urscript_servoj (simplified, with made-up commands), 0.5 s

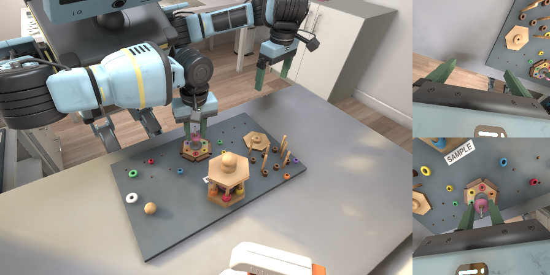R joints 143 4 -96 90 -73 85 -76, 466 54 79, 0 -1 -100, -34 -94 0, 32. L joints 147 60 -88 104 106 -107 47, 486 336 163, -1 0 -100, 1 -100 0, 110. Torso joints 271. Base. Camera 850 -210 531, -56 44 -71, 62 79 1
right: servoj([2.4940, 0.0734, -1.6821, 1.5732, -1.2698, 1.4917, -1.3200])
right: rq_move(182)
left: servoj([2.5573, 1.0537, -1.5443, 1.8176, 1.8461, -1.8646, 0.8150])
left: rq_move(0)
set_torso([0.271])
set_base([0.000, 0.000, 0.0000])

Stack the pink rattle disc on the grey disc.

right: servoj([2.4510, 0.0733, -1.7130, 1.5922, -1.3148, 1.4517, -1.3059])
right: rq_move(193)
set_base([0.000, 0.000, 0.0001])
